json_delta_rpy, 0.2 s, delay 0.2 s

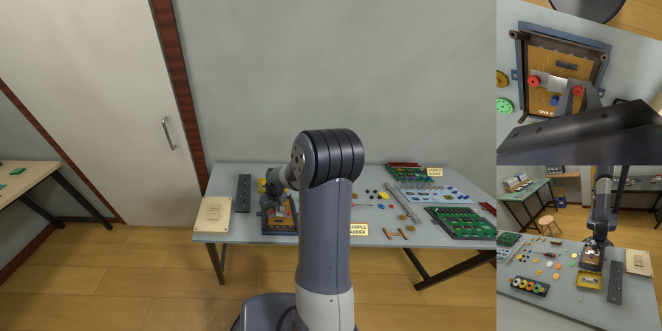R 476 55 850, 0 0 -100, -50 87 0, 26. Base. Camera 26 155 1504, 77 1 -64, 2 -100 0

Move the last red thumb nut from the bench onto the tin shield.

{"arm": {"position": {"x": 0.8, "y": 0.2, "z": -0.2}, "rotation": {"roll": -0.1, "pitch": 0.5, "yaw": 23.8}}}
